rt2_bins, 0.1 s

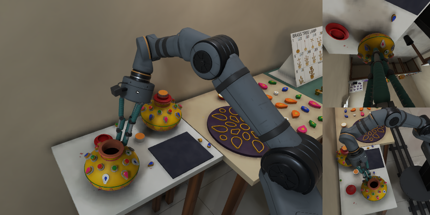R 584 101 876, -22 42 -88, -55 -80 -24, 14. Base. Camera 69 353 1426, 64 -49 -59, -56 -82 7

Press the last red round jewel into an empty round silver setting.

0 127 129 125 128 128 128 255 128 128 128
